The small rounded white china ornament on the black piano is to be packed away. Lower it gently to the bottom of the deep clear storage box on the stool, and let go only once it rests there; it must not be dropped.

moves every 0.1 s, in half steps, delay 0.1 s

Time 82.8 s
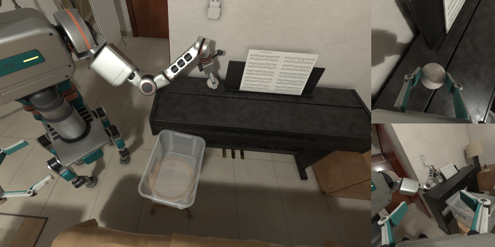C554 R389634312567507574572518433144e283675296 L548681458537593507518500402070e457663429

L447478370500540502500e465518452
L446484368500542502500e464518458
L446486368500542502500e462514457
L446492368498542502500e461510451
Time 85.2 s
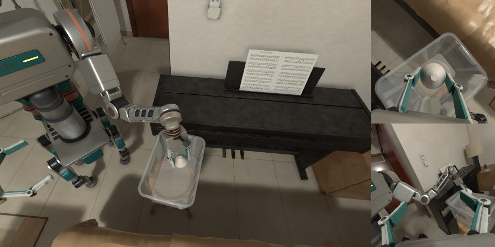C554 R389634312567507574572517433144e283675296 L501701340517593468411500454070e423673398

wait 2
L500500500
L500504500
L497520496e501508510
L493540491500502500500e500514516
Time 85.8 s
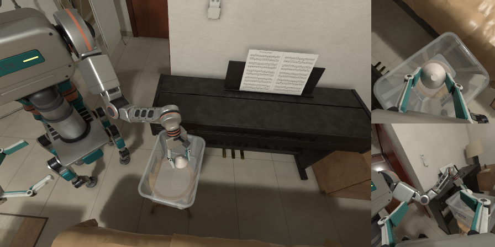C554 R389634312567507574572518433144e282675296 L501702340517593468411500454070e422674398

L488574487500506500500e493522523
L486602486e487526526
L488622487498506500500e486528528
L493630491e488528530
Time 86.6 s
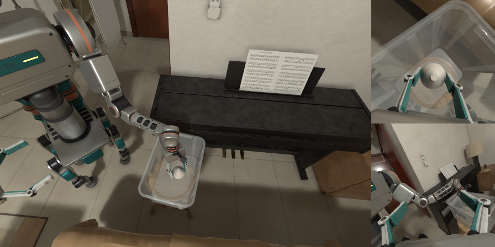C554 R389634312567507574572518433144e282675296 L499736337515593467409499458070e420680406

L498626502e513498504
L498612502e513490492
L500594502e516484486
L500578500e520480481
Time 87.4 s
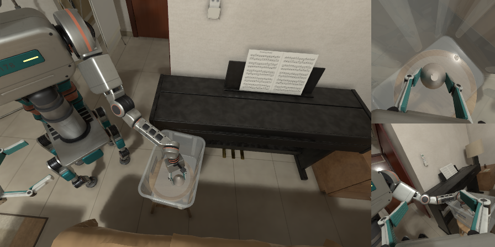C554 R389634312567507574572517433144e282675296 L499769337515593467410499457070e425676404

hold
hold
hold
hold
hold
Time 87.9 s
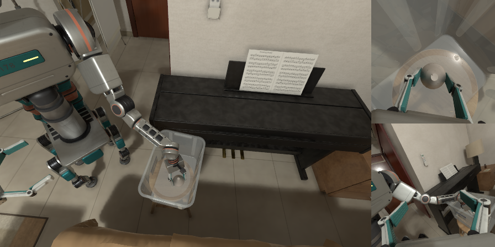C554 R389634312567507574572518433144e283675296 L499770337515593467410500457070e426676403

L500504502
L500508502
L500512500
L500512500
L500510500
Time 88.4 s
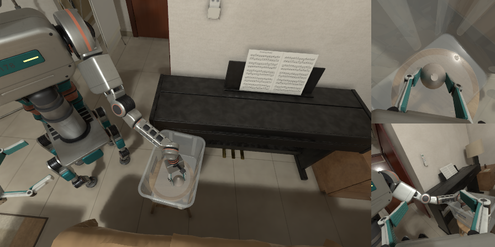C554 R389634312567507574572518433144e283675296 L499772337515593467410500457070e426676403

L500510500
L500512500
L500500500
hold
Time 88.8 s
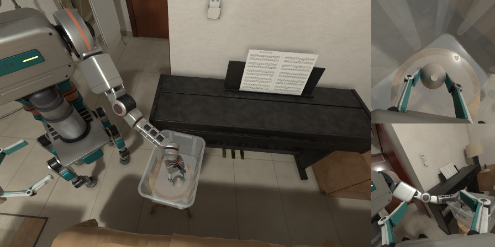C554 R389634312567507574572517433144e282675296 L499772337515593467410500457070e428674403

hold
hold
hold
hold
L500500500500500500526
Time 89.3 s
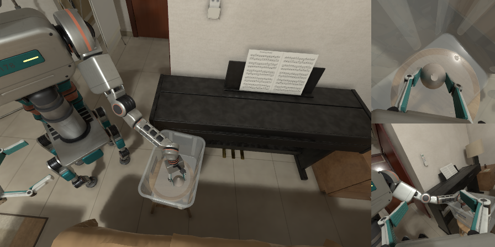C554 R389634312567507574572518433144e283675296 L499772337515593467410500457070e427675403

hold
hold
hold
hold
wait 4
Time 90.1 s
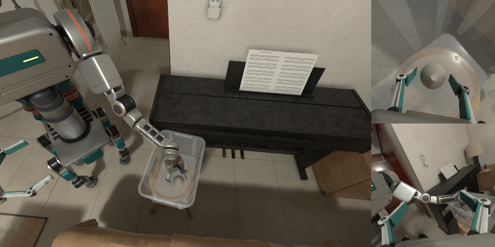C554 R389634312567507574572518433144e283675296 L499772337515593467410500457096e427675403

hold
Le509500509
hold
L500490502
L498472500
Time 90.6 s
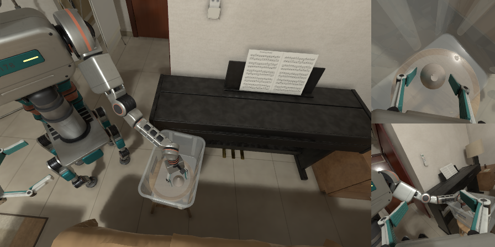C554 R389634312567507574572517433144e282675296 L499772337516593467410500457096e428675404

L500442500
L500414500
L500388500e469526512
L498374498e479520513
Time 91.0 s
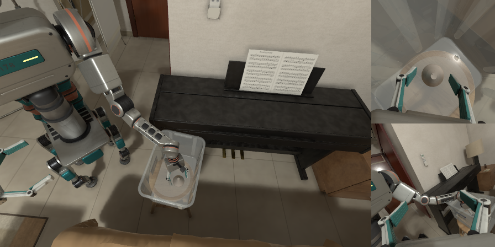C554 R389634312567507574572518433144e282675296 L499764337516593467410500457096e423679406

L497366496e489510506
L500362498e496500497
L500362498e500492486
L500362500e512486484
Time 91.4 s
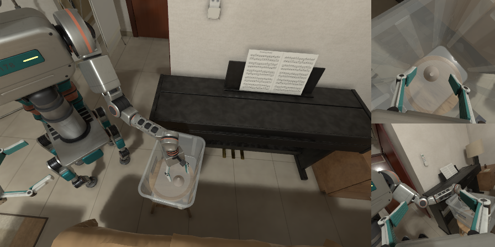C554 R389634312567507574572518433144e283675296 L499742337516593466410500457096e419681407

L500362500
L502362500
L502370500
L502382498
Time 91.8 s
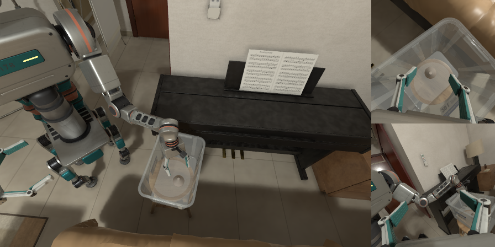C554 R389634312567507574572518433144e282675296 L499718337516593466410500457096e422679405

L500408500
L502432500
L500460500
hold
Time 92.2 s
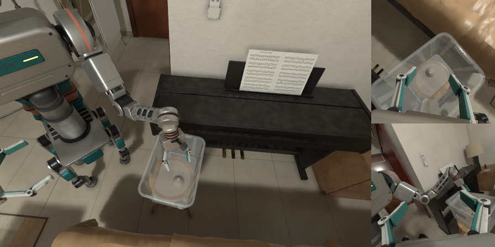C554 R389634312567507574572518433144e282675296 L499701337516593467410500457096e428676405

L500494500
hold
hold
hold
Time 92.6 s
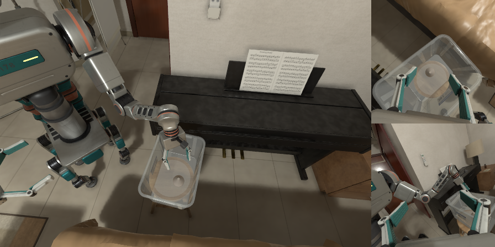C554 R389634312567507574572518433144e282675296 L499698337515593467410500457096e429675405

hold
hold
hold
hold
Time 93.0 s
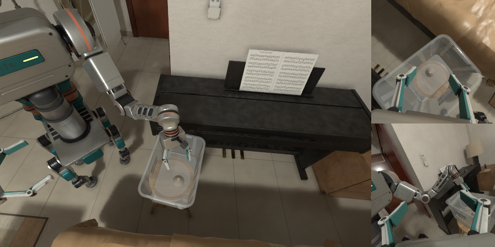C554 R389634312567507574572518433144e282675296 L499698337515593467410500457096e429675405

hold
hold
hold
hold
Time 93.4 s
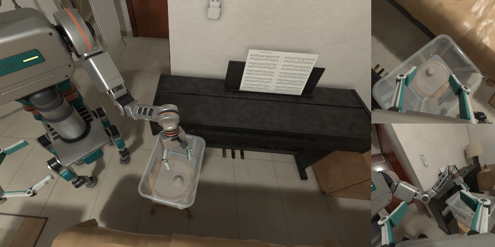C554 R389634312567507574572518433144e282675296 L499698337515593467410500457096e429675405

done
